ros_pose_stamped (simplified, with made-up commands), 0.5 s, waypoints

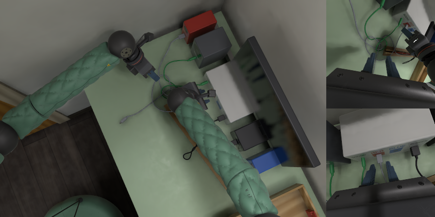R 897 -245 858, 41 -35 -84, -65 -76 0, 31. L 876 -41 929, -2 -53 -85, -43 -76 49, 31. Base. Camera 597 -188 2133, 15 5 -99, 42 -91 2
right_pose: {position: {x: 0.8974, y: -0.2446, z: 0.8582}, orientation: {x: 0.900, y: -0.331, z: 0.266, w: 0.098}}
right_gripper: {position: 0.0306}
left_pose: {position: {x: 0.8761, y: -0.0406, z: 0.9290}, orientation: {x: 0.937, y: -0.214, z: 0.049, w: 0.271}}
left_gripper: {position: 0.0310}
base: {forward: 0.0000, left: 0.0000, turn_left: 0.000}

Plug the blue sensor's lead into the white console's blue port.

right_pose: {position: {x: 0.8370, y: -0.1843, z: 0.9102}, orientation: {x: 0.909, y: -0.302, z: 0.272, w: 0.090}}
left_pose: {position: {x: 0.8759, y: -0.0404, z: 0.9291}, orientation: {x: 0.937, y: -0.214, z: 0.049, w: 0.271}}
base: {forward: 0.0001, left: -0.0001, turn_left: 0.000}
